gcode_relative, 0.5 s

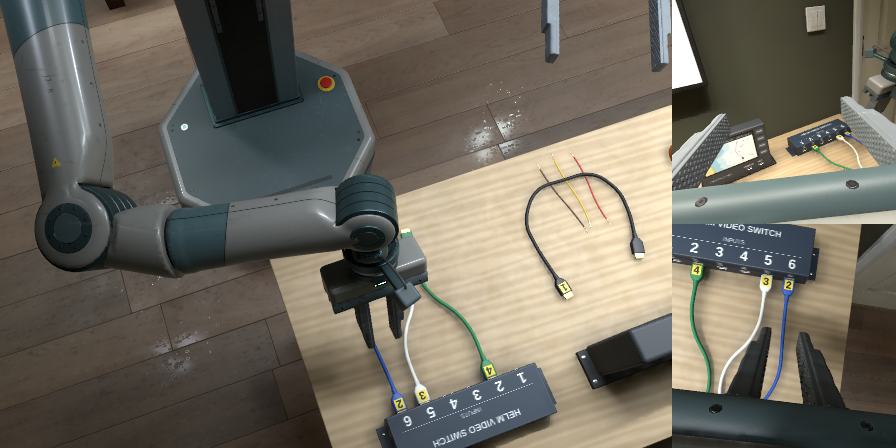R 694 21 125, 39 0 -92, 1 -100 0, 30. L 483 397 338, 91 -42 -7, -42 -91 1, 128. Camera 821 -101 1049, -31 12 -94, 34 94 1

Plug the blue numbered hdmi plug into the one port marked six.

M2
